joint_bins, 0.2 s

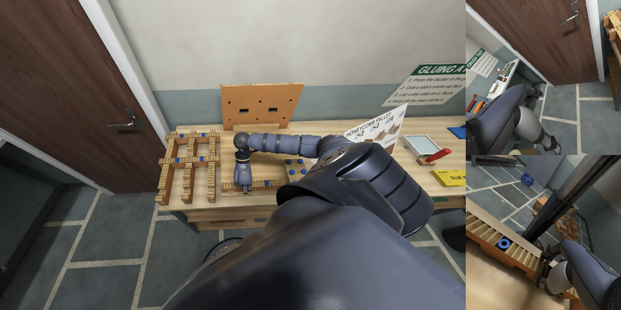R joints 18 53 -45 101 84 -92 -113, 305 -271 52, 0 0 -100, -83 56 0, 25, tips 15 27 124, 24 67 125, 7 67 124, -10 40 63, -21 39 57. L joints 41 108 -66 131 54 -33 49, 380 420 257, 0 0 -100, -100 0 0, 96, tips 15 12 123, 21 -106 124, 4 -106 125, -13 -107 122, -28 -104 102. Torso joints 874. Base. Head -38 55. Camera 107 -44 724, 45 -35 -82, -61 -79 0

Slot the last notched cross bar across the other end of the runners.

130 132 131 137 133 124 135 25 128 128 128 128 127 128 128 128 128 128 128 126 129 129 127 128 128 128 128 128 128 128 255 128 128 128 128 128 128 128 128 128 128 128 128 128 128 128 128 128 128 128 128 128
